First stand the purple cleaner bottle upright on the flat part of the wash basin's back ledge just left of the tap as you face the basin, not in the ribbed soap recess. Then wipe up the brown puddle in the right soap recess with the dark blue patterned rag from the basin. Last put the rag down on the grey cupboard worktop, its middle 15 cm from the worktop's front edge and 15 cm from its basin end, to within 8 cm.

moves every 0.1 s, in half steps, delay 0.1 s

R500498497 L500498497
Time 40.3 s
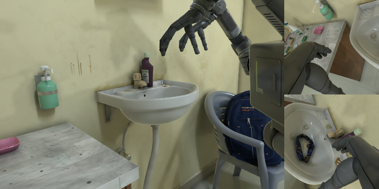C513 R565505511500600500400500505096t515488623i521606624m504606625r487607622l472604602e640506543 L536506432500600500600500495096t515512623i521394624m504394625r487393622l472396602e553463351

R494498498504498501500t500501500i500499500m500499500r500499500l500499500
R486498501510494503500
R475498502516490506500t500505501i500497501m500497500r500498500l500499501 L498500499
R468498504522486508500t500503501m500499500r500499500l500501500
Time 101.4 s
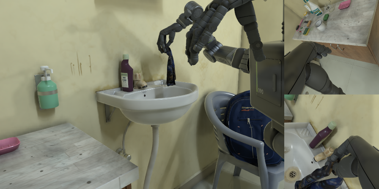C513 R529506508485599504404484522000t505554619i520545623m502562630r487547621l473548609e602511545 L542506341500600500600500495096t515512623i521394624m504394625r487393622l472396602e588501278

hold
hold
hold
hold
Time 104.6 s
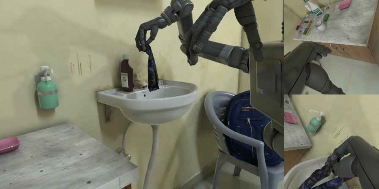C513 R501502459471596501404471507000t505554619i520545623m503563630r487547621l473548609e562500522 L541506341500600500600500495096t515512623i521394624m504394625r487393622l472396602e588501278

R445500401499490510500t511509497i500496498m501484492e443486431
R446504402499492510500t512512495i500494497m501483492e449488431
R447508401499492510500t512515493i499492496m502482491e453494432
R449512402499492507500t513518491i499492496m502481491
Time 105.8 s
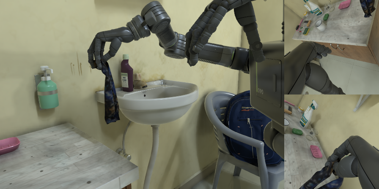C513 R468515396458590495410457490000t504555618i520543622m502563630r487547621l473548609e538503473 L541506341500600500600500495096t515512623i521394624m504394625r487393622l472396602e588501278

R454542409499494507500e495510412
R455544410499494507500e500504406
R455538410498494509500e506514400
R456542413499494507500e512526392
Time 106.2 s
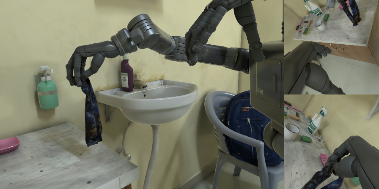C513 R458524376454588493413453486000t504555618i520543622m502563630r487547621l473548609e538505453 L541506341500600500600500495096t515512623i521394624m504394625r487393622l472396602e588500278

R457550433499494507500
R461558457
R468564494499500502500
R478564523500504500500
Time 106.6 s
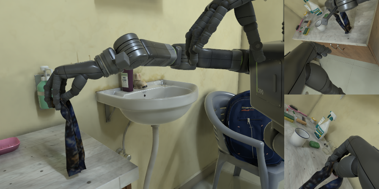C513 R450537365452587491414451484000t504555618i520543622m502563630r487547621l473548609e541513439 L541506341500600500600500495096t515512623i521394624m504394625r487393622l472396602e588500278

R481564541500506500500t514517492i499492496m503481491
R482566543498504499500t513510496i500496498m502483492
R485566542498504499500t511503500i499501500m501485493
R487566541500506497500
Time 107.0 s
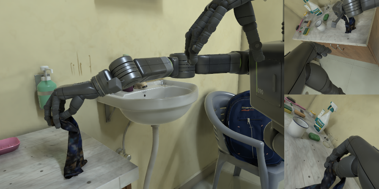C513 R445551374453588493413452487000t505554619i521543622m503563630r487547621l473548609e539521443 L541506341500600500600500495096t515512623i521394624m504394625r487393622l472396602e588500278

R484564541
R484564541500504497500
R485564542500506497500
R487562541501506498500
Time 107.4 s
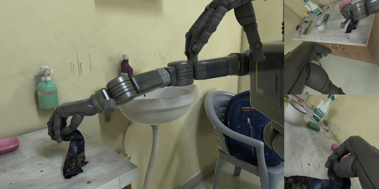C513 R442565382454589495412454490000t505554618i520544622m502563630r487547621l473548609e539528446 L541506341500600500600500495096t515512623i521394624m504394625r487393622l472396602e588500278

R489550532501504498500
R492534525
R497516513
hold
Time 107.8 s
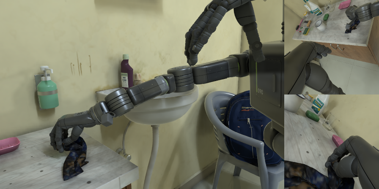C513 R439573387455589496411455491000t505554618i520544622m502563630r487547621l473548609e539533447 L541506341500600500600500495096t515512623i521394624m504394625r487393622l472396602e588500278

hold
hold
R503498503
hold
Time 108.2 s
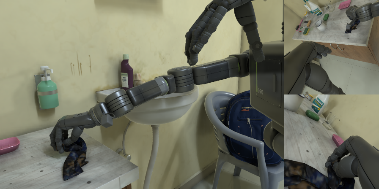C513 R439573387455589496411455491000t505554618i520544622m502563630r487547621l473548609e539533447 L541506341500600500600500495096t515512623i521394624m504394625r487393622l472396602e588500278

Rt511501501i500502501m502487494r500502501l499502500
Rt511489504i501511503m502495495r500509501l498509501
Rt510475505i501520503m501505497r500521502l498520501
Rt510471506i501524503m501508497r500519500l500521500
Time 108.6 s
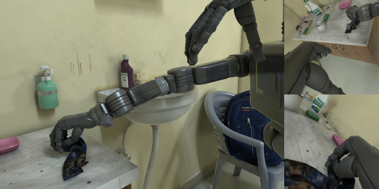C513 R439573387455589496411455491000t507548620i521550623m504563627r487557623l471558610e539533447 L541506341500600500600500495096t515512623i521394624m504394625r487393622l472396602e588500278

Rt511472505i500522502m500507498l501513499
Rt505482501i499514500m500503498r500505499l501505499
Rt502491500i499507500m500500499
Rt499501500i500499500m500499500
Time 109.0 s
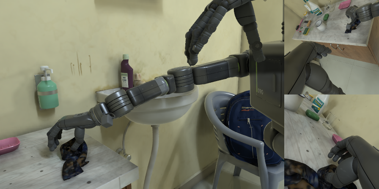C513 R439573387455589496411455491038t517519624i520574625m504570625r487569622l472571609e539533447 L541506341500600500600500495096t515512623i521394624m504394625r487393622l472396602e588500278

R506486502t498500500i501500500m500504500r500505500l500505500
R510470506t498500500m500504500e494480516
R515454510t499495500i500506500m500508500r500508500l500508500e491470526
R519442511t499493500i500507500m500508500r500508500l500508500
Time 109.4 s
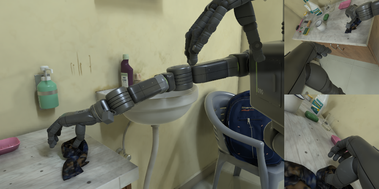C513 R441568388455589496411454491040t515519624i521574625m504574625r487575622l472577609e538529451 L541506341500600500600500495096t515512623i521394624m504394625r487393622l472396602e588500278

R527436512t500495500i500504500m500505500r500505500l500505500
R530426514t500493500i500507500m500507500r500507500l501505500
R534420518t500496500i500504500m500503500r500503500
R540414521t500492500i500508500m500508500r500508500l500508500e495454543
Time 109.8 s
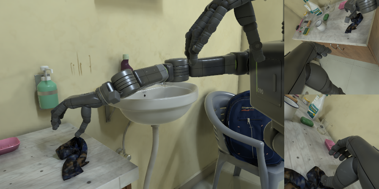C513 R446554390454589496411454491056t515511624i521582625m504583625r487583622l473584609e536523460 L541506341500600500600500495096t515512623i521394624m504394625r487393622l472396602e588500278

R541418519t500497500i500503500m500503500r500503500l500503500e498452537
R537424518t500493500i500507500m500507500r500507500l500503500
R530440514t500497500i500503500m500503500r500503500l500502499
R521456512t500493500i500506500m500506500r500506500l499507498
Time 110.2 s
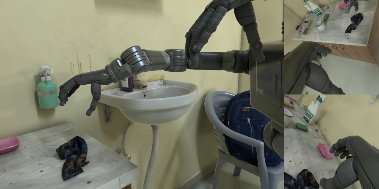C513 R454539394454589496412454491069t515505624i521589625m504589625r487590622l473588610e536514468 L541506341500600500600500495096t515512623i521394624m504394625r487393622l472396602e588500278

R514474509l499507497
R506486505
hold
hold
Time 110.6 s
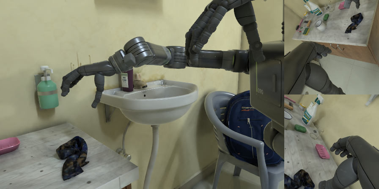C513 R455536395455589496411455491078t515500624i521593625m504593625r487593622l473591608e536513469 L541506341500600500600500495096t515512623i521394624m504394625r487393622l472396602e588501278

hold
hold
R505496504
hold
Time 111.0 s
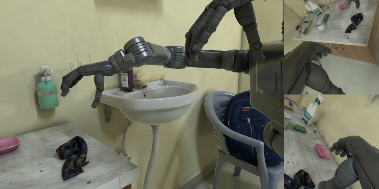C513 R455536395455589496411455491078t515500624i521593625m504593625r487593622l473591608e536513469 L541506341500600500600500495096t515512623i521394624m504394625r487393622l472396602e588501278

hold
hold
hold
hold
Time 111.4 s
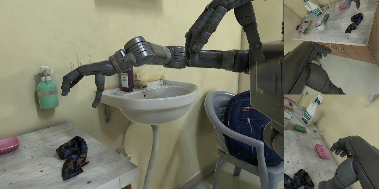C513 R455536395455589496411455491078t515500624i521593625m504593625r487593622l473591608e536513469 L541506341500600500600500495096t515512623i521394624m504394625r487393622l472396602e588500278

hold
hold
hold
hold
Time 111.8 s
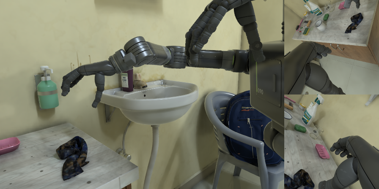C513 R455536395455589496411455491078t515500624i521593625m504593625r487593622l473591608e536513469 L541506341500600500600500495096t515512623i521394624m504394625r487393622l472396602e588500278

hold
hold
hold
hold
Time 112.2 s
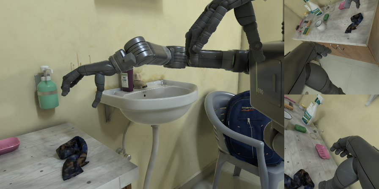C513 R455536395455589496411455491078t515500624i521593625m504593625r487593622l473591608e536513469 L541506341500600500600500495096t515512623i521394624m504394625r487393622l472396602e588500278

hold
hold
hold
hold
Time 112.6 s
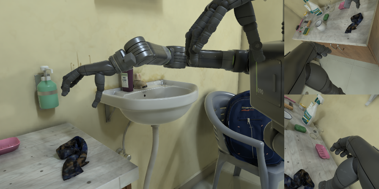C513 R455536395455589496411455491078t515500624i521593625m504593625r487593622l473591608e536513469 L541506341500600500600500495096t515512623i521394624m504394625r487393622l472396602e588500278

done
